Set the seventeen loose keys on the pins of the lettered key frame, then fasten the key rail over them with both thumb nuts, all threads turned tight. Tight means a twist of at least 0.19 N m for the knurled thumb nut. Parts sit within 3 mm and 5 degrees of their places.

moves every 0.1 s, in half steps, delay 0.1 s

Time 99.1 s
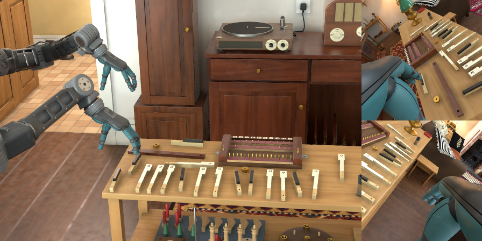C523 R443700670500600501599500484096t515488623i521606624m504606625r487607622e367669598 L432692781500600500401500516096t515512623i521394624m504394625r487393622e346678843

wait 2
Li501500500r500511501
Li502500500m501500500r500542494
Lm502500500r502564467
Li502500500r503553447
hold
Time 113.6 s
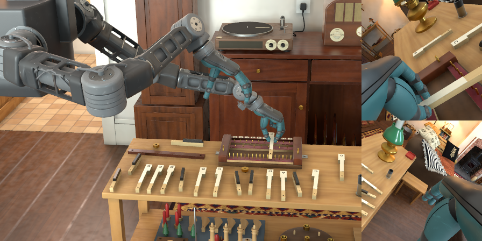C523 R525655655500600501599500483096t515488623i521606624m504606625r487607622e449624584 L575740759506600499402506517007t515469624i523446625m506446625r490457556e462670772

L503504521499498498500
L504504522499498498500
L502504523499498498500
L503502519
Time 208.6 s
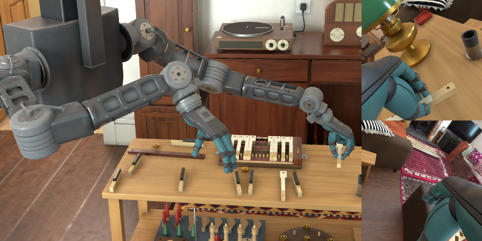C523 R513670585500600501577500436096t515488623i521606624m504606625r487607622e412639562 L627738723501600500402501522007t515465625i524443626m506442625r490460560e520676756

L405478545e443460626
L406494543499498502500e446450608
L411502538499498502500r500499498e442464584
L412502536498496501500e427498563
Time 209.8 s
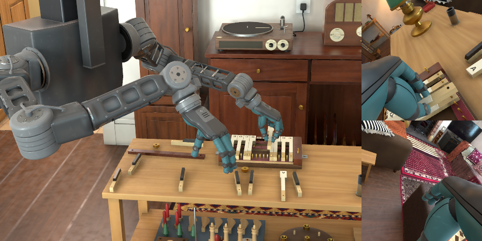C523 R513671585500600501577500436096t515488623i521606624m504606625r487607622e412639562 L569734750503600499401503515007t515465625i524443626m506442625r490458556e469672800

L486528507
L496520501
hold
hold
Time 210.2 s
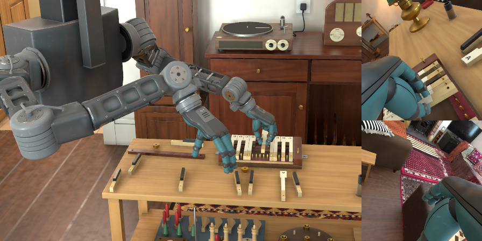C523 R513671585500600501577500436096t515488623i521606624m504606625r487607622e412639562 L566738752502600499401502515007t515465625i524443626m506442625r490458556e464672800

hold
L502506501498496499500
L504510501499494498500
L504510501
L502506501
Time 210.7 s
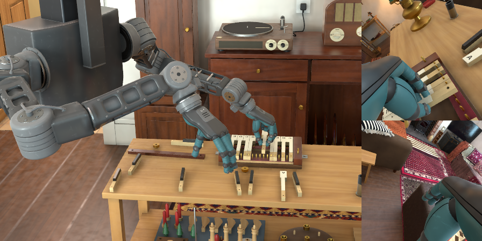C523 R513671585500600501577500436096t515488623i521606624m504606625r487607622e412639562 L566739752503600499401503513007t515465625i524443626m506442625r490458556e463674800

L500504500i498510496r500499500
L500504500
L500506500
L500508500
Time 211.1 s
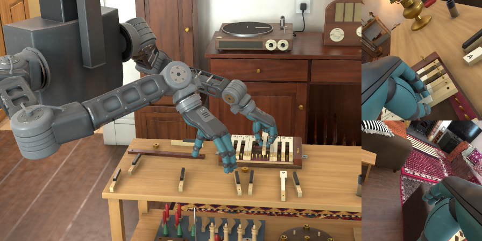C523 R513671585500600501577500436096t515488623i521606624m504606625r487607622e412639562 L567740752503600499401503513007t514465625i523443626m506442625r490457556e463674799

L500510500
L501512498
Le504498501
hold
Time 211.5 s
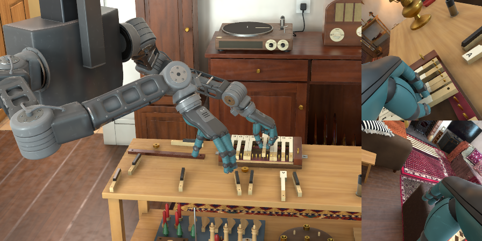C523 R513671585500600501577500436096t515488623i521606624m504606625r487607622e412639562 L567742752503600499401503513007t514465625i523443626m506442625r490457556e463675799

hold
hold
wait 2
L499500502
hold
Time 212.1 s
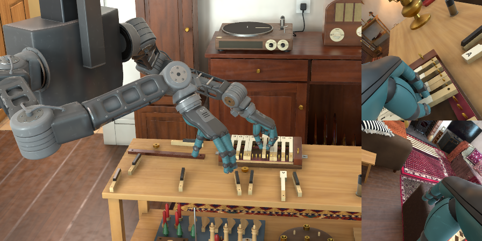C523 R513671585500600501577500436096t515488623i521606624m504606625r487607622e412639562 L567743752503600499401503513007t514465625i523443626m506442625r490457556e464675799

hold
L499500502500498500500
hold
L499500502500498500500
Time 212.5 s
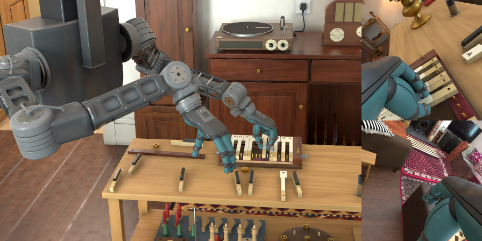C523 R513671585500600501577500436096t515488623i521606624m504606625r487607622e412639562 L567743752503600499401503512007t515465625i523443626m506442625r490457556e463675799

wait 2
L499500502
hold
L499500502500498500500
hold
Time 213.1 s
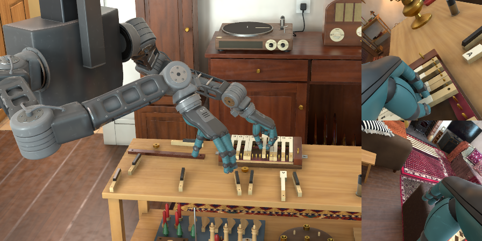C523 R513671585500600501577500436096t515488623i521606624m504606625r487607622e412639562 L566743752503600499401504511007t515465625i523443626m506442625r490457556e463675799

hold
L501500502496500501500
L501500502491502502500
L501500504487502503500
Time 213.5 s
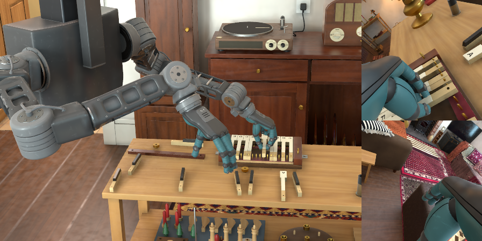C523 R513671585500600501577500436096t515488623i521606624m504606625r487607622e412639562 L566743752503600497401503511007t514465625i523443626m506442625r490457556e463675799

L501500504487502503500t503485495m500505498
L501500504489500501500
L501500504492500500500t502489496i499507497m500504498
Lt501496499i500503499m500502499
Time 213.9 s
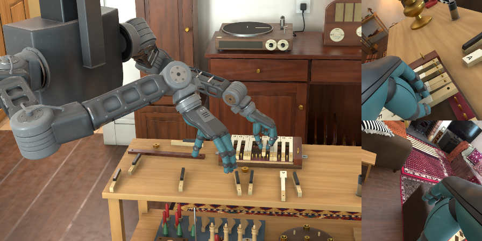C523 R513671585500600501577500436096t515488623i521606624m504606625r487607622e412639562 L567743752502599489401503511007t515465625i523443626m506442625r490457556e463673800

Lt500501500i500499500m500499500
Lt500503500i499497500m500497500
Lt500504500i500495500m500495500
Li500496500
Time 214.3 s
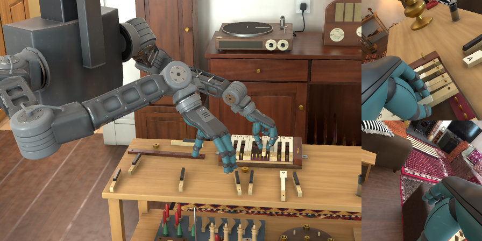C523 R513671585500600501577500436096t515488623i521606624m504606625r487607622e412639562 L567743753502599487401503511012t515468625i523441626m506440625r490457556e463673800

Li500497500m500498500r500501502
Lr500502506
Lr500503507
Lt500499500r500502506
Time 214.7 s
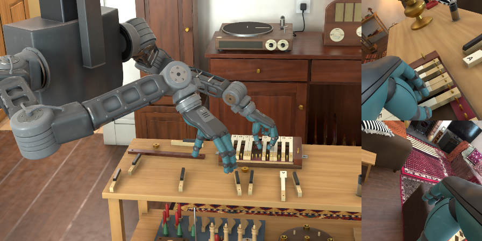C523 R513671585500600501577500436096t515488623i521606624m504606625r487607622e412639562 L567743753502599487401503511018t515470625i523437625m506437625r490459560e463673800

Lr500501504
Lr500500503
hold
L501498498
L501482498
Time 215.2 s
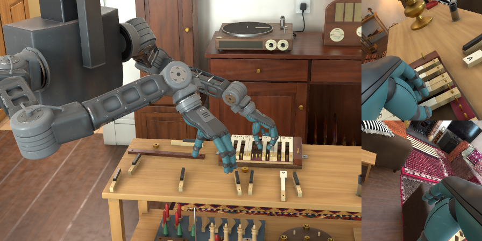C523 R513671585500600501577500436096t515488623i521606624m504606625r487607622e412639562 L567743753502599487401503511017t515469625i523437625m506437625r490460565e463673800

L500464492t500502500i500498500m500499500
L505456466502500501500
L510458432504500501500
L513472406506502502500m500499500e553518481
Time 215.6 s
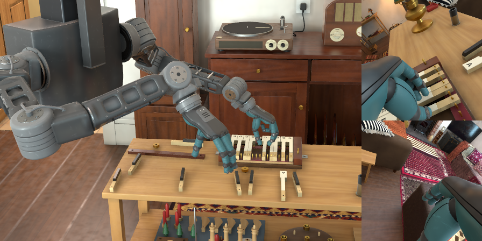C523 R513671585500600501577500436096t515488623i521606624m504606625r487607622e412639562 L567737750502599488401503511019t515470625i523436625m506436625r490460566e463672801

L514488396506502502500e565522474
L514496394508500500500e571526465
L514498394506500500500
L515498392506502500500
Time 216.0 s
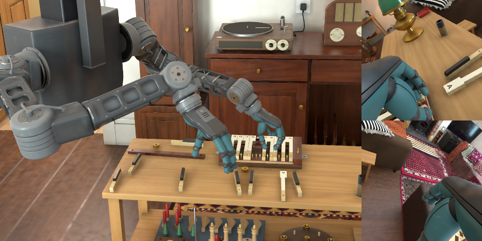C523 R513671585500600501577500436096t515488623i521606624m504606625r487607622e412639562 L569734730501600492401502512020t515471625i523435626m506435625r490460566e476677795

L514500394506502502500
L514500394506502502500
L514506396506502500500
L511522406
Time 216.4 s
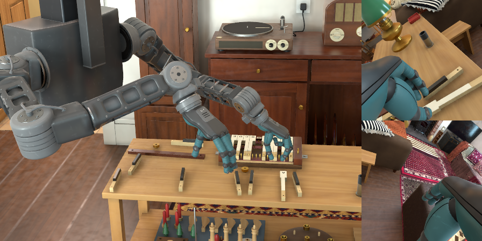C523 R513671585500600501577500436096t515488623i521606624m504606625r487607622e412639562 L572734708500600497401500513020t515471625i523435626m506435625r490460566e490684783

L509538422504500501500
L505544452
L502538478
L501522496
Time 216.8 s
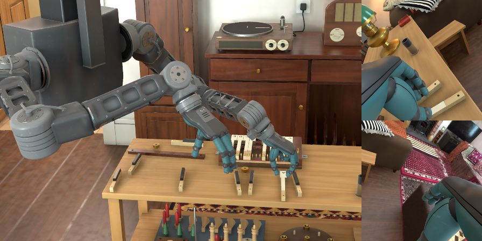C523 R513671585500600501577500436096t515488623i521606624m504606625r487607622e412639562 L574740691499600500401499513020t515471625i523435626m506435625r490460566e496691769

L499508502
hold
hold
L500520500
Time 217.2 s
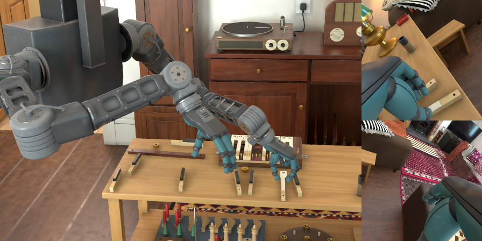C523 R513671585500600501577500436096t515488623i521606624m504606625r487607622e412639562 L574743691500600500401500513020t515471625i523435626m506435625r490460566e495692768

L502538499499500498500
L502546499
L502540501t500494500i500505500m500505500
L500526500
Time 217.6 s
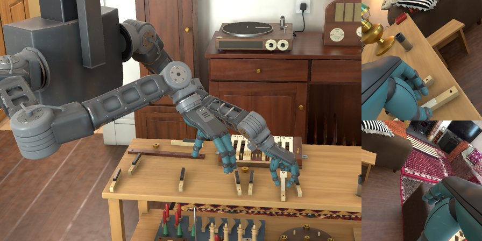C523 R513671585500600501577500436096t515488623i521606624m504606625r487607622e412639562 L575749691500600500401501513020t515471625i523435626m506435625r490460566e494694767

L500512500t500494500i500506500m500505500
L500504500t500494500i500506500m500505500
Lt500499500i500506500m500505500
Lt500496498i500502499m500501499
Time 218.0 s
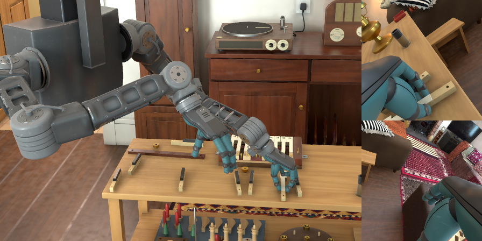C523 R513671585500600501577500436096t515488623i521606624m504606625r487607622e412639562 L575753691501600499401501513010t515466625i523441626m506441625r490460566e493695766

Lt501490496i499504498m500502498r500500499
Lt502483494i499505497m500504497r500500497
Li499507497m499506497
L502496501r500500497
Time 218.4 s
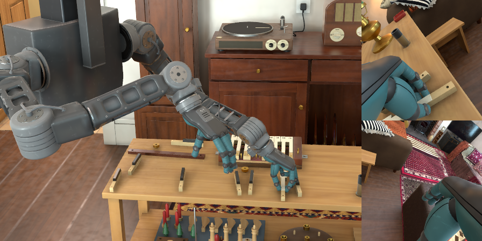C523 R513671585500600501577500436096t515488623i521606624m504606625r487607622e412639562 L575753691501600500401501513008t515465624i524442626m507441625r490460565e493695766

L500480500r500500497e508490508
L499460502
L499434512r500500497
L495422528
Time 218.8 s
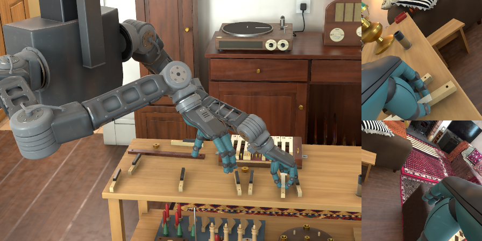C523 R513670585500600501577500436096t515488623i521606624m504606625r487607622e412639562 L575749691501600499401501513007t515464624i524442625m506441625r490460561e494693767

L487428555r500499497
L479450579
L474474597
L473492600r500499498
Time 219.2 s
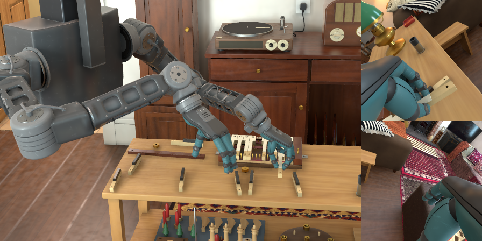C523 R513670585500600501577500436096t515488623i521606624m504606625r487607622e412639562 L572735701501600499401501513007t515464624i524442625m506441625r490459558e493686779

L474500603501500498500
L474502603
L474502605r500499499
L474500605
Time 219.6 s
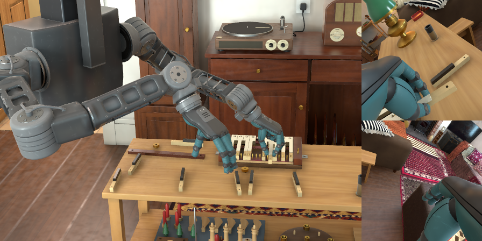C523 R513671585500600501577500436096t515488623i521606624m504606625r487607622e412639562 L567734722502600499401502513007t515464624i524442625m506441625r490458556e480677794

L474500603
L477502600501502498500e415492516
L481506586e416518496
L483512564e437520489
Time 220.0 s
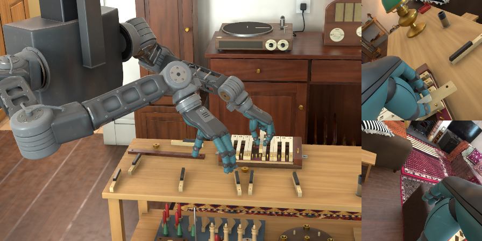C523 R513671585500600501577500436096t515488623i521606624m504606625r487607622e412639562 L562734744503600499401503514007t515464624i524442625m506441625r490457555e464671801

L491522535
L498526516
L501520502
L500508500
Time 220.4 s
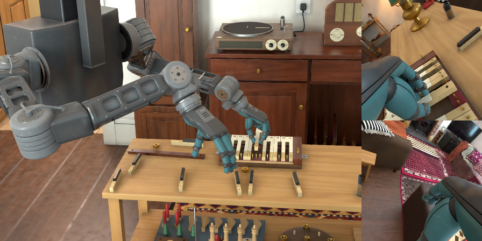C523 R513671585500600501577500436096t515488623i521606624m504606625r487607622e412639562 L560737753503600499401503515007t515464624i524442625m506441625r490457555e455674799

hold
hold
L501506498504500501500
L501510496506498500500
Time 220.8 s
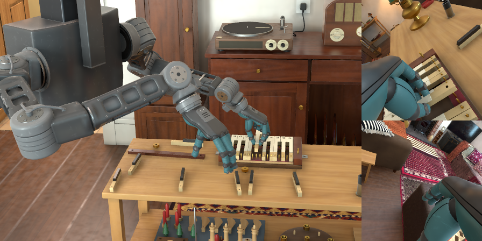C523 R513671585500600501577500436096t515488623i521606624m504606625r487607622e412639562 L560739753503600500401503514007t515464624i524442625m506441625r490457555e455675799

L501510496
L498508499
L499508502
L500510500
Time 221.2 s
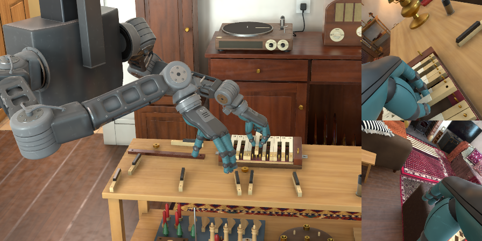C523 R513671585500600501577500436096t515488623i521606624m504606625r487607622e412639562 L560740753503600502401503514007t515464624i524442625m506441625r490457555e456676798

L501512498
L501512498
hold
L500502500
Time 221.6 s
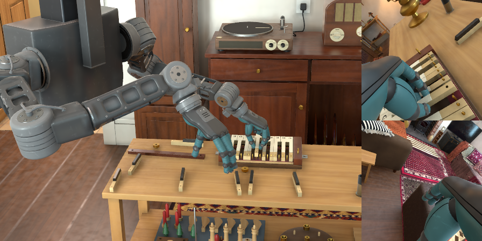C523 R513671585500600501577500436096t515488623i521606624m504606625r487607622e412639562 L560743753503600502401503514007t515464624i524442625m506441625r490457555e456677798

hold
hold
L499500502498500501500
L499500502494500500500
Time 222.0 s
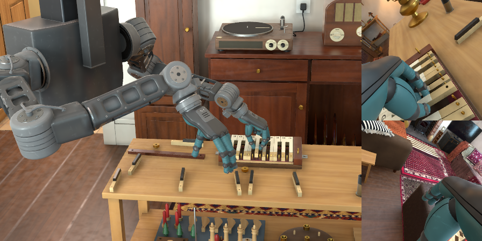C523 R513671585500600501577500436096t515488623i521606624m504606625r487607622e412639562 L560743753503600502401503514007t515464624i524442625m506441625r490457555e456677797

L501500502491500502500i498508497
L499500502491500502500
L501500502491500502500
L499500502494500500500t502489497i499506498m500505498
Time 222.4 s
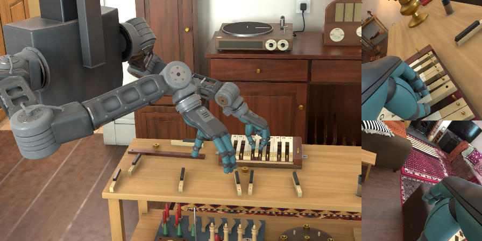C523 R513671585500600501577500436096t515488623i521606624m504606625r487607622e412639562 L560743753502600497401502514007t515464624i523442625m506441625r490457555e456676798

Lt501496499i500502499m500502499
L500500500t500501500i500499500m500499500
Lt500503500i500497500m500497500
Lt500503500i500497500m500497500
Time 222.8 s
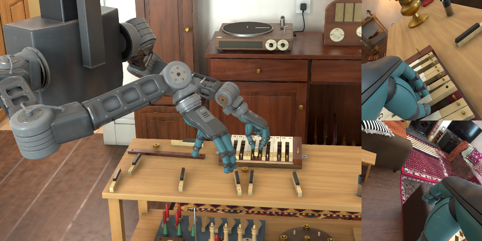C523 R513671585500600501577500436096t515488623i521606624m504606625r487607622e412639562 L560743753502600494401503513009t515465624i524441625m506441625r490457555e455676799

hold
Lt500502500r500501503
Li500499500r500502506
Lr500502506
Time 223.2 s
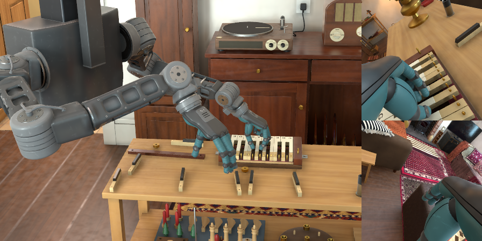C523 R513671585500600501577500436096t515488623i521606624m504606625r487607622e412639562 L560743753502600494401503513015t514468624i524438625m506438625r490457556e455676799

Lr500501505
hold
hold
L500482500
